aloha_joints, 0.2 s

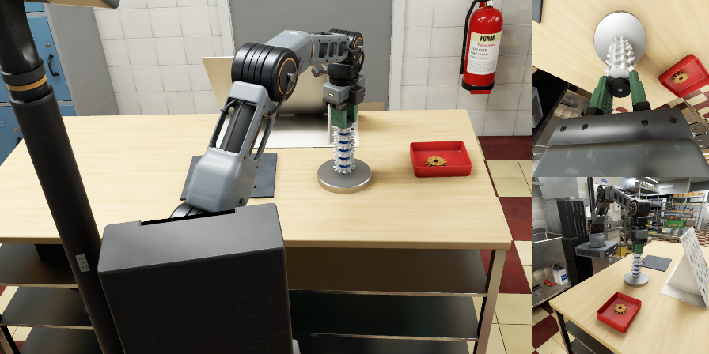R joints 38 41 69 0 70 105, 503 -342 1017, 0 0 -100, 61 -79 0, 29. Torso joints 509. Base. Camera -736 -67 1747, 82 -5 -57, -11 -99 -8
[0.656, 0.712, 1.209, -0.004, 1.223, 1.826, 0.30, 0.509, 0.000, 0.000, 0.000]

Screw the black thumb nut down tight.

[0.654, 0.704, 1.222, -0.012, 1.212, 2.363, 0.20, 0.509, 0.000, 0.000, 0.000]
